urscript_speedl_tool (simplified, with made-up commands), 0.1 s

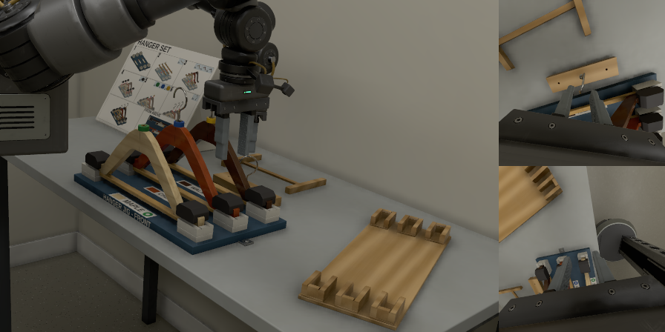R 0 316 1070, 0 100 0, -73 0 -68, 40. L 38 416 1462, 0 100 0, 16 0 -99, 30. Base. Camera 1359, 3 30 95, 100 -9 0

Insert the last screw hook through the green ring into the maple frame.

right: speedl(in_tool([0.000, 0.000, 0.000, 0.00, 0.00, 0.00]), a=5)
right: rq_move(163)
left: speedl(in_tool([0.001, -0.005, 0.101, 0.00, -0.08, -0.03]), a=5)
left: rq_move(185)
set_base([0.000, 0.000, 0.00])
